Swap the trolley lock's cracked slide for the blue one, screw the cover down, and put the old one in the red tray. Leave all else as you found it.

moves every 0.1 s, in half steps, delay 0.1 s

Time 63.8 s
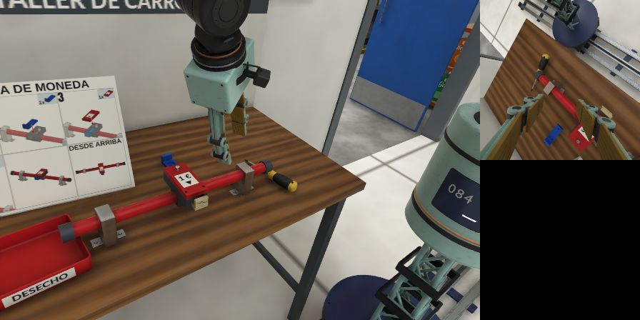C534 R504594407516593534460538416075e553417389

R413532480462552530500
R413546492465554527500
R423552503470546523500
R442552508478534518500
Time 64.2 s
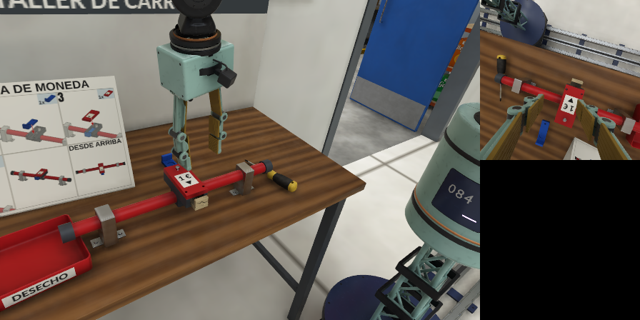C534 R487601403506599509427510432075e549418401

R466550507487520512500
R484556504493508507500
R497554503
R501548501
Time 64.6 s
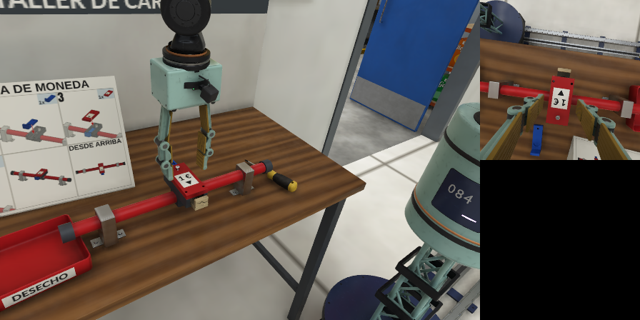C534 R481611404502600501419502441075e543426407

R500532500
hold
hold
hold
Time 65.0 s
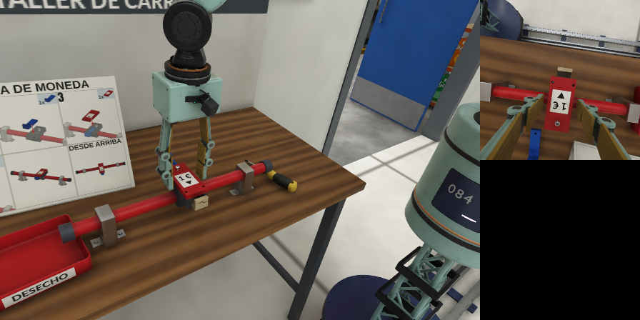C534 R481617404501600500419501441075e539430407

R500502500499500501460
R500502500499500501460
R500500500500500500460
R500498500500500500460
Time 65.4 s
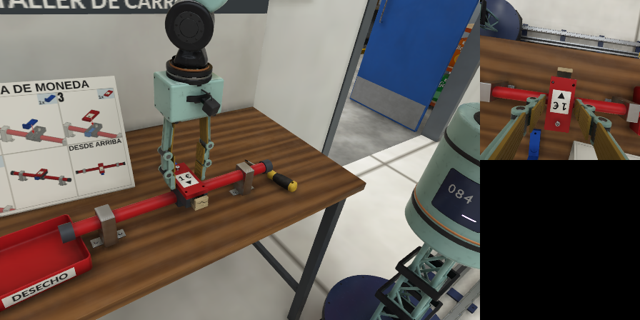C534 R481617404500600499419500441059e540430407

R500500500500500500490
R499500501500500500490
R499500499500500500490
R500488500
